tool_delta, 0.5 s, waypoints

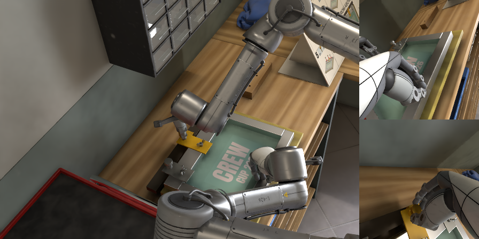R -102 1026 909, 0 100 -1, -18 1 98, 17, tips 16 32 134, 25 66 135, 7 65 134, -11 45 63. L 136 1048 734, 0 100 1, 36 1 -93, 0, tips 18 -44 133, 24 -57 134, 6 -59 134, -11 -61 131. Base. Camera 1926, -8 73 68, 99 11 0

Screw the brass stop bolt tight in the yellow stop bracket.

R502500500499500619486t501516496i499494498m500496499r500501498 L498501511500500499502t499502501i500499501m500500500r500499500 B500500500
